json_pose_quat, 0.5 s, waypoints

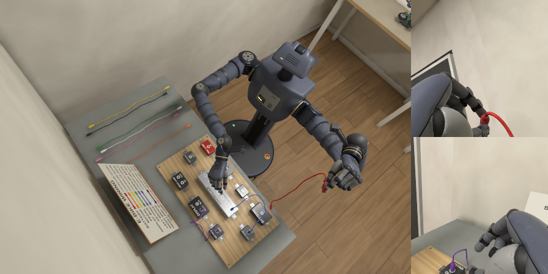R 657 182 223, 25 64 -73, 90 13 41, 10, tips 15 29 124, 15 65 126, 6 43 74, -10 40 66, -21 39 59. L 561 422 681, 91 -4 -41, -40 -30 -86, 0, tips 13 -37 122, 18 -57 124, 6 -45 63, -10 -42 56, -21 -38 54. Base. Camera 1057 255 1448, -38 -23 -89, -71 69 12
{"right": {"position": [0.657, 0.182, 0.223], "rotation": [0.100, -0.559, -0.744, -0.353], "gripper": 0.010, "thumb": [0.015, 0.029, 0.124], "index": [0.015, 0.065, 0.126], "middle": [0.006, 0.043, 0.074], "ring": [-0.010, 0.040, 0.066], "little": [-0.021, 0.039, 0.059]}, "left": {"position": [0.561, 0.422, 0.681], "rotation": [0.308, -0.672, 0.505, -0.446], "gripper": 0.000, "thumb": [0.013, -0.037, 0.122], "index": [0.018, -0.057, 0.124], "middle": [0.006, -0.045, 0.063], "ring": [-0.010, -0.042, 0.056], "little": [-0.021, -0.038, 0.054]}, "base": [0.000, 0.000, 0.000]}

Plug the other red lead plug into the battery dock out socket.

{"right": {"thumb": [0.015, 0.028, 0.125], "middle": [0.006, 0.044, 0.074], "ring": [-0.010, 0.041, 0.066], "little": [-0.021, 0.039, 0.058]}, "left": {"thumb": [0.019, -0.058, 0.113], "index": [0.020, -0.036, 0.115], "middle": [0.006, -0.044, 0.063], "ring": [-0.011, -0.042, 0.056], "little": [-0.020, -0.038, 0.054]}}
